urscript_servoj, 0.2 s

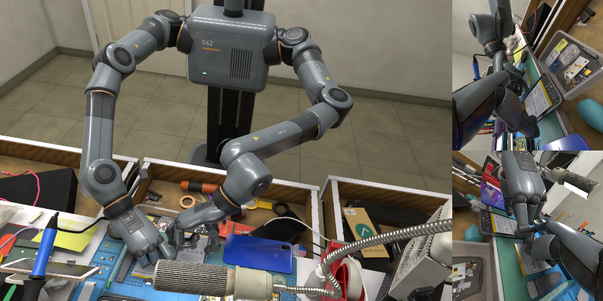R joints 90 33 -121 44 14 33 98, 773 -36 110, 15 24 -96, 59 76 28, 0, tips 35 77 94, 30 112 120, 6 41 65, -13 37 59. L joints 72 40 -62 74 87 -44 -47, 748 37 134, 47 1 -88, -14 99 -6, 34, tips 17 -11 113, 27 -81 114, 6 -43 74, -13 -40 66. Torso joints 437. Camera 1085 138 767, -73 -9 -68, -17 98 6
servoj([1.5711, 0.5752, -2.1106, 0.7700, 0.2456, 0.5703, 1.7191]) # right
rq_move(255) # right
set_thumb([0.035, 0.077, 0.094]) # right
set_index([0.030, 0.112, 0.120]) # right
set_middle([0.006, 0.041, 0.065]) # right
set_ring([-0.013, 0.037, 0.059]) # right
servoj([1.2622, 0.6987, -1.0874, 1.2905, 1.5104, -0.7741, -0.8245]) # left
rq_move(164) # left
set_thumb([0.017, -0.011, 0.113]) # left
set_index([0.027, -0.081, 0.114]) # left
set_middle([0.006, -0.043, 0.074]) # left
set_ring([-0.013, -0.040, 0.066]) # left
set_torso([0.437])

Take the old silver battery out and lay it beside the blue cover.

servoj([1.5682, 0.5420, -2.1511, 0.7265, 0.2424, 0.5909, 1.7495]) # right
set_index([0.029, 0.103, 0.123]) # right
set_middle([0.006, 0.040, 0.065]) # right
servoj([1.2592, 0.6846, -1.0872, 1.2673, 1.5166, -0.7722, -0.8416]) # left
rq_move(163) # left
set_thumb([0.018, -0.011, 0.113]) # left
set_middle([0.006, -0.044, 0.074]) # left
